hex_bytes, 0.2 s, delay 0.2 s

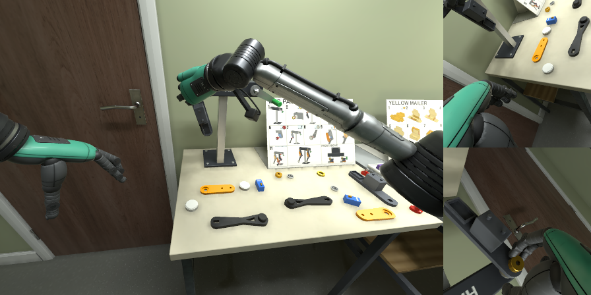R -64 80 492, -11 3 99, -85 52 -11, 40, tips 16 23 125, 28 75 126, 8 81 127, -10 40 66, -22 40 59. L -252 245 237, 0 100 0, -54 0 -84, 96, tips 15 12 123, 21 -106 124, 4 -106 125, -13 -107 122, -28 -104 102. Base. Camera 404, 2 49 87, 100 -4 0

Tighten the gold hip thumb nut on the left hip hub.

88A8857FB800800800B168008008007E97DB7FD80E84D81F8008008008008008008008008008008008000008008008008008008008008008008008008008008008007FF805802
